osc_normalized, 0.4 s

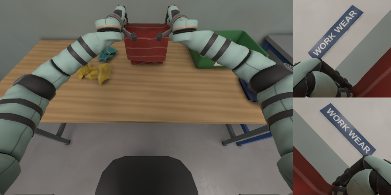R 727 -99 298, 74 6 -67, 67 5 74, 0, tips 12 31 105, 18 40 105, 2 38 104. L 726 99 298, 73 -5 -68, -67 5 -74, 0, tips 13 -32 106, 19 -42 105, 2 -38 104. Base. Head 0 48. Camera 149 0 534, 55 0 -84, 0 -100 0

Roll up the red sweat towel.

[-0.222, 0.001, -0.177, -0.010, 0.141, 0.001, 0.99, 0.000, 0.000, 0.000, 0.000, 0.000, 0.000, 0.000, 0.000, 0.000, -0.223, -0.002, -0.181, 0.015, 0.131, -0.001, 0.99, 0.000, 0.000, 0.000, 0.000, 0.000, 0.000, 0.000, 0.000, 0.000, 0.000, 0.000, 0.000, 0.000, 0.000]
